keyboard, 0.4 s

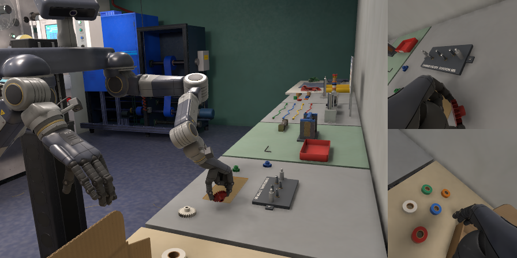R -233 272 634, 0 100 0, 92 0 -40, 96, tips 15 -12 123, 21 106 124, 4 106 125, -13 107 122, -28 104 102. L 64 448 980, -2 100 -5, -89 -4 -45, 28, tips 15 -16 124, 15 -73 125, 7 -44 64, -10 -41 57, -21 -41 52. Base. Camera 493, -1 23 97, 100 5 0

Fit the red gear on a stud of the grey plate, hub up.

L> s13 k15 e4 l6 x15 ring 0 -2 0 little -1 -2 -2
